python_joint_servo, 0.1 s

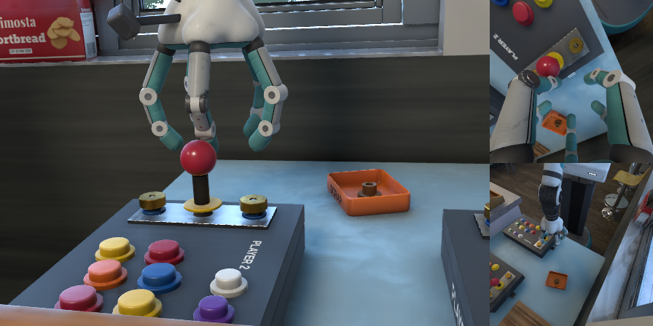R joints -5 40 105 0 35 -73, 581 51 916, 0 0 -100, 20 98 0, 69, tips 0 -38 145, 43 -13 147, 26 36 146, -26 36 146, -42 -14 146. Torso joints 765. Base. Camera 619 -516 1050, -2 96 -28, 100 1 -5
arm.servo_j([-0.095, 0.701, 1.827, -0.002, 0.615, -1.275])
arm.gripper.move(0.069)
arm.move_thumb(0.000, -0.038, 0.145)
arm.move_index(0.043, -0.013, 0.147)
arm.move_middle(0.026, 0.036, 0.146)
arm.move_ring(-0.026, 0.036, 0.146)
arm.move_little(-0.042, -0.014, 0.146)
torso.move(0.765)
base.move(0.000, 0.000, 0.000)

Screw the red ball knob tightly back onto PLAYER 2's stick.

arm.servo_j([-0.048, 0.715, 1.798, 0.001, 0.628, -1.326])
arm.gripper.move(0.073)
arm.move_thumb(0.000, -0.045, 0.146)
arm.move_index(0.044, -0.014, 0.146)
base.move(0.000, 0.000, -0.001)
